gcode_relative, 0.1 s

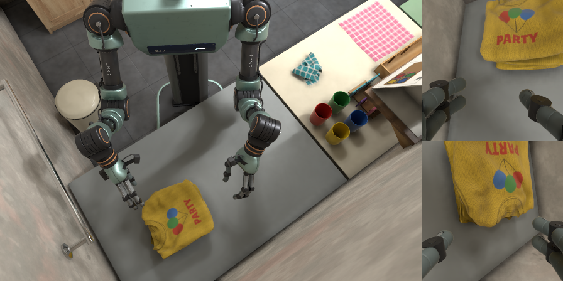R 593 -176 184, 51 33 -80, 77 24 59, 89, tips 0 -54 145, 12 53 147, -12 53 147. L 594 138 187, 55 -40 -73, -82 -43 -38, 60, tips 0 39 145, 12 -38 147, -12 -38 147. Base. Camera 784 46 1197, -33 3 -94, 7 100 1

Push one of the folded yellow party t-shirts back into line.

T1 G91 G1 X-12.7 Y3.3 Z1.1 A1.1 B-0.9 C0.8 S90.2
T2 G91 G1 X0.0 Y0.0 Z0.0 A0.0 B0.0 C0.0 S60.5
